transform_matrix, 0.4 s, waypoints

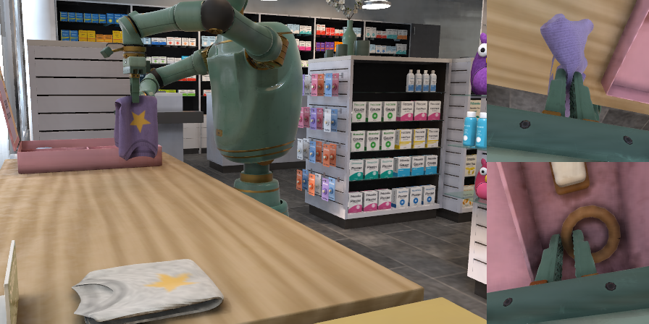R 442 -218 19, 33 0 -94, -2 -100 0, 15. L 495 184 233, 1 -1 -100, -1 -100 1, 7. Base. Camera 797 1653 267, -40 -90 -15, -91 41 1
right matrix: 0.943 -0.020 0.332 0.442 -0.019 -1.000 -0.004 -0.218 0.332 -0.003 -0.943 0.019; gripper: 0.015
left matrix: 1.000 -0.009 0.006 0.495 -0.009 -1.000 -0.006 0.184 0.006 0.006 -1.000 0.233; gripper: 0.007
base: 0.000 0.000 0.000

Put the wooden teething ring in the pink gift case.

right matrix: 0.943 -0.020 0.332 0.442 -0.020 -1.000 -0.005 -0.219 0.332 -0.002 -0.943 0.018; gripper: 0.030
left matrix: 1.000 -0.008 0.006 0.494 -0.008 -1.000 -0.006 0.185 0.006 0.006 -1.000 0.232
base: 0.000 -0.001 0.000
